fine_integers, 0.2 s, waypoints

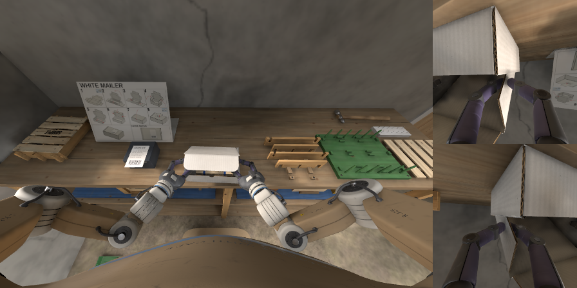R 405 -92 92, 89 30 -35, -31 95 1, 0, tips 0 -6 144, 0 8 146. L 409 122 90, 87 -34 -34, 37 93 0, 0, tips 0 12 145, 0 -5 147. Base. Head 0 52. Camera 92 0 619, 61 0 -79, 0 -100 0
40478,-9197,9240,-3024,19059,2188,0,0,-639,14435,0,821,14620,40894,12182,9004,3599,18952,-2501,17,0,1188,14495,0,-490,14717,0,0,0,-6,9093

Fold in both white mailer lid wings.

40474,-9167,9128,-3091,19014,2198,0,0,70,14142,0,-687,13839,40940,12203,8993,3621,18951,-2535,1094,0,1997,14492,0,-1436,14603,-2,-4,-1,-14,9091
